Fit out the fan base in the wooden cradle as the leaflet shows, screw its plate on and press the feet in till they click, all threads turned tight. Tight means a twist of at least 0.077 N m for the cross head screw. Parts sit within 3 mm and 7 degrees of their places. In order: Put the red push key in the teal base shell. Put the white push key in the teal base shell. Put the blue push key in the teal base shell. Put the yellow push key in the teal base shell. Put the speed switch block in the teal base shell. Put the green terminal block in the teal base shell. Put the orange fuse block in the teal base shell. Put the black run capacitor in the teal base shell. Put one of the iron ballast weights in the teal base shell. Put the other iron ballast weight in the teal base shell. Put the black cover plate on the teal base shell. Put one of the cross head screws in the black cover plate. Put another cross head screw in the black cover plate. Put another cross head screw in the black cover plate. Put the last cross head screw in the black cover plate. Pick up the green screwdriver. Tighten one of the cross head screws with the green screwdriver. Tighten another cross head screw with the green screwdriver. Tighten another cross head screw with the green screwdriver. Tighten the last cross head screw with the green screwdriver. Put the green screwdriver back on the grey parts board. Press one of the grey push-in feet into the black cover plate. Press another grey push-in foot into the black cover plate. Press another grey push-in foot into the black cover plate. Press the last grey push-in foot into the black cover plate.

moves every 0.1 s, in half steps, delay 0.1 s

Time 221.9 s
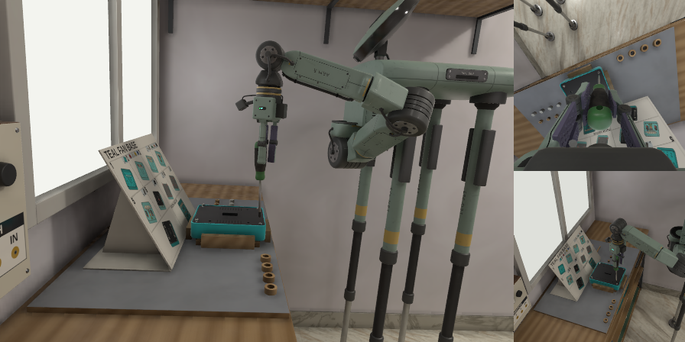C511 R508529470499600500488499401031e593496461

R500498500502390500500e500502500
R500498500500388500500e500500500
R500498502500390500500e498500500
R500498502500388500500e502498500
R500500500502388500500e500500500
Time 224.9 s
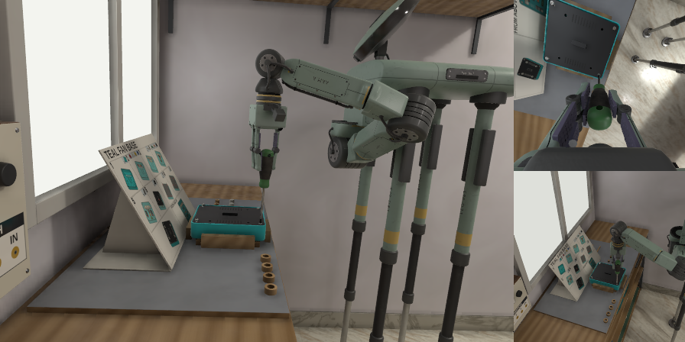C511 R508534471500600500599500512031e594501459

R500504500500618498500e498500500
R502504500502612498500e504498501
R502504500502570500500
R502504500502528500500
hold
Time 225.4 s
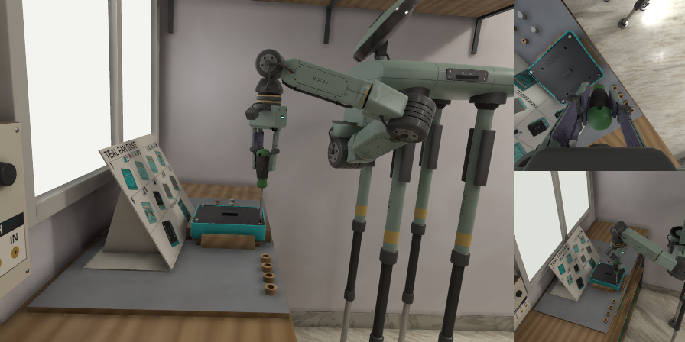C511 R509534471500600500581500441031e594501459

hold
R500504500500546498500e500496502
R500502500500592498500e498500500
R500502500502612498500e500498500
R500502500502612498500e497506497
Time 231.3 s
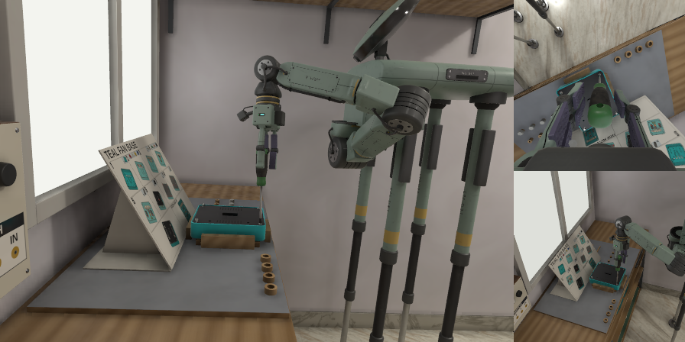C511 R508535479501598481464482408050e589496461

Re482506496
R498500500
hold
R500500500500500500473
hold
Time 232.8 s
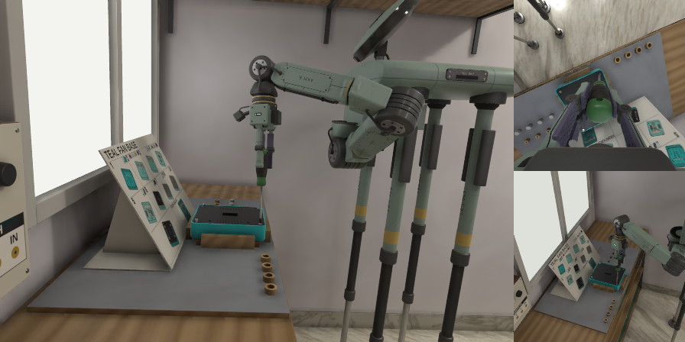C511 R507535479503598480465482408031e587497460

R503498478516500502500e517514496
R503500478514500501500e518506500
R502502480514500501500e518502502
R502502480514500501500e518500502
R502504480514500501500
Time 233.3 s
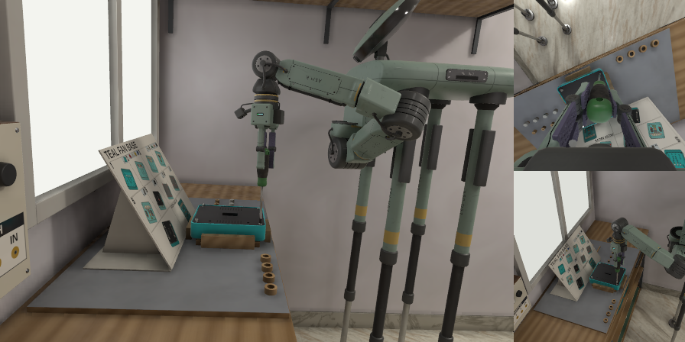C511 R508534473501600493466494406031e592499460

R502504482512502501500
R501504488508512500500
R499504494502524500500
R500504500500528500500e504498501
R500504500500526500500e508482508
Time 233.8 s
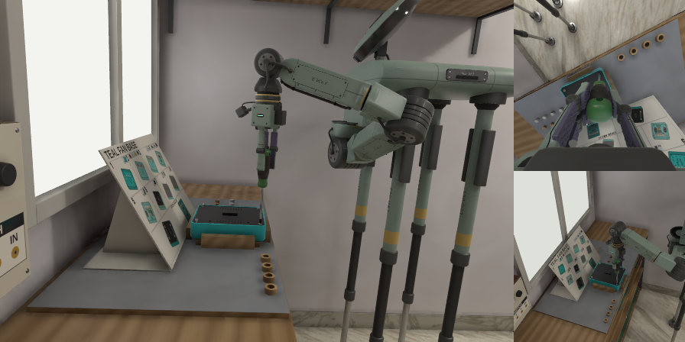C511 R508534470500600500456501410031e593501459

R500504502500522500500
hold
hold
R500502502500494500500
R500500502500480500500
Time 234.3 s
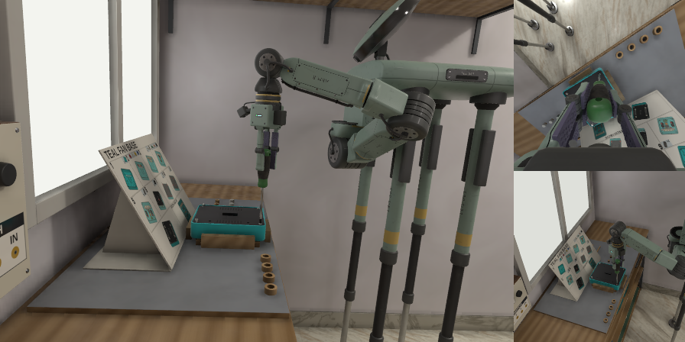C511 R508534470500600501451500413032e594499460

R500494500500482500500
R498486500500488500500
R494468501500470500500e484492500
R485456501500442500500e471492500
R467468499500418500500e458496497
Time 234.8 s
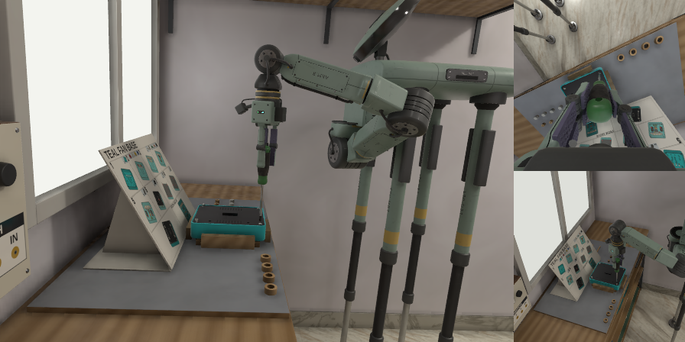C511 R507529470500600501473501404032e591496461

R453486500498402500500e448500496
R449500501498400500500e449500497
R452502503500402502500e455500500
R452500503500398502500e455500500
R451498501500394502500e452498503
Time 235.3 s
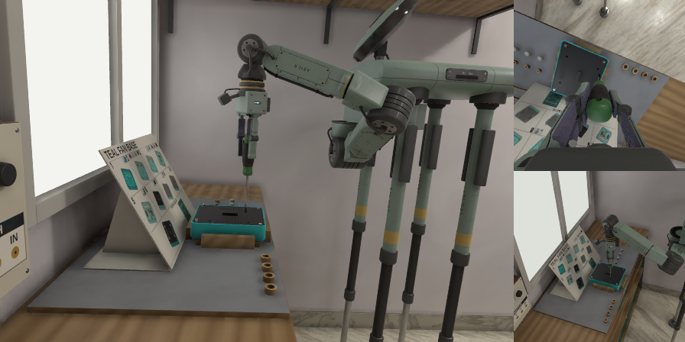C511 R495526471500600501557500418032e578496460

R449496499500394500500e452496505
R451496499500394500500e453494508
R451496499498392502500e453496508
R451498499498394502500e459490511
R449500499500394502500e458488515
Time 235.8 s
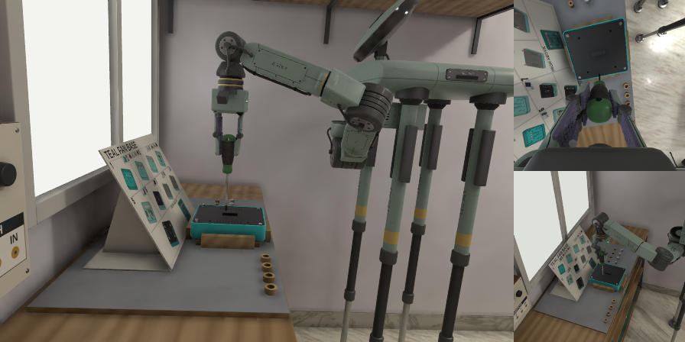C511 R481526470500600500600500503032e565495463

R449502497500394502500e457486517
R448504496500394502500e459484519
R447508498500396502500
R457518499500412500500
R472524498500434500500
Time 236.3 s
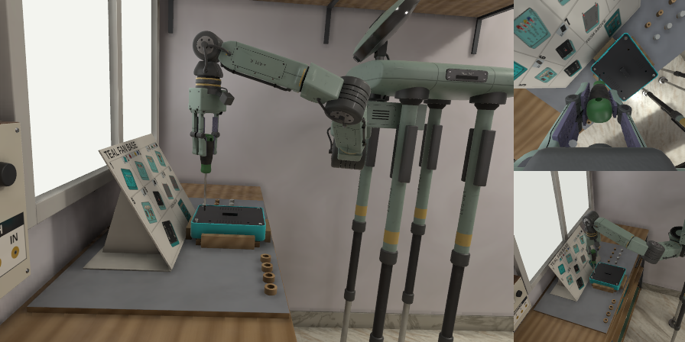C511 R468527470500600500554500584032e554491468

R486518499500460502500
hold
hold
hold
R500506498
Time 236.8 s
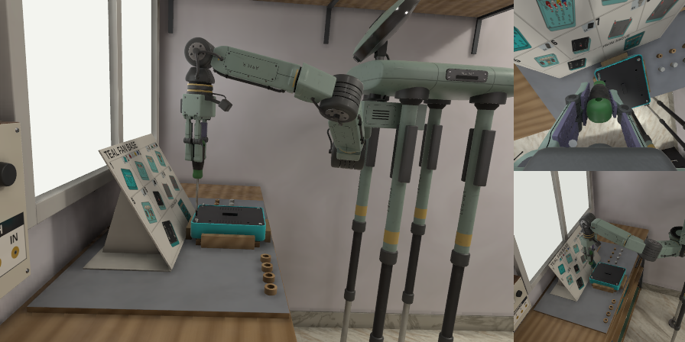C511 R465530470499600500532500595032e553491468

R501512496
R501514496500502500500
R500514498500510500500
R500508500500546500500
R500504500500588500500
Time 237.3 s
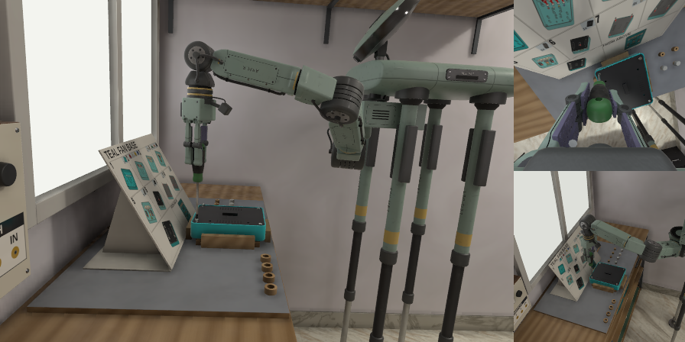C511 R465533469500600500539500592032e553493467

R500506500500610500500
R500506500500612500500
R500506500500616500500
R500506500500616500500
R500506500502614500500e492530490
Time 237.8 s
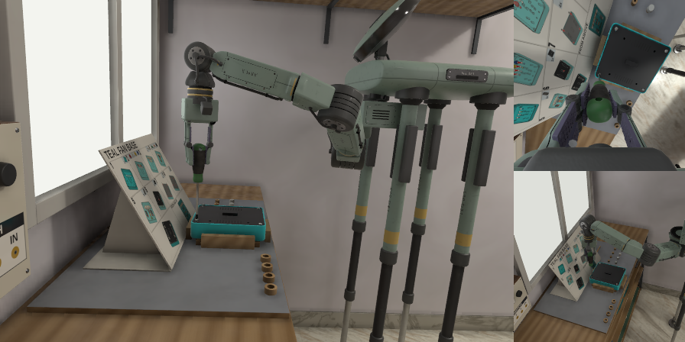C511 R465533469500600500599500517031e551498465

R500506500502614500500
R500506500502616500500
R500506500502616500500e504500499
R500506500502614500500
R500506500502614500500
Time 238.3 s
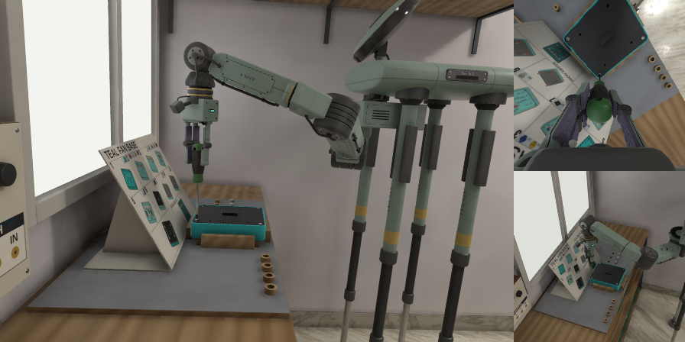C511 R466533469501600500564500423031e550501464

R500506500502616500500e502500498
R498506500502614500500
R500506500502614500500
R500506500502616500500e499508496
R498506498500616498500e500492502
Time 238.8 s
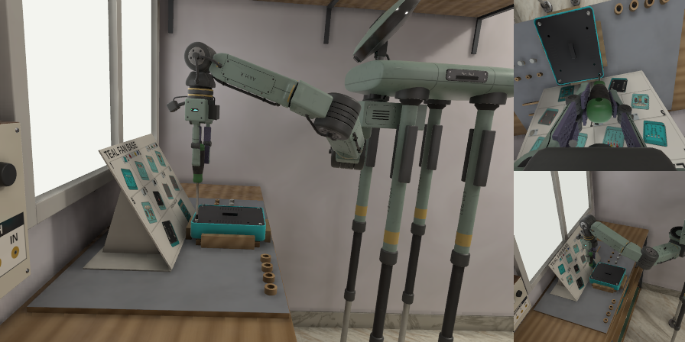C511 R466533469500600500465500406031e550502464

R498506498500614498500
R500506498500612500500
R500506500500616500500e504498499
R498506500500616500500
R498504500500612500500
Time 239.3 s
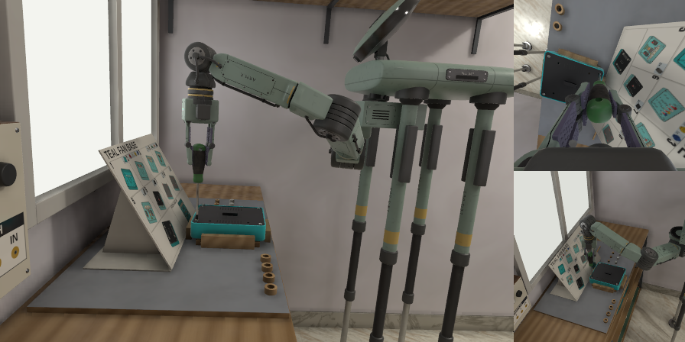C511 R466533469500600500401500484031e550502464

R498504500500612500500e502498500
R498506500500614500500e506490501
R498504500500616500500
R498504500500612500500
R498504500502616500500
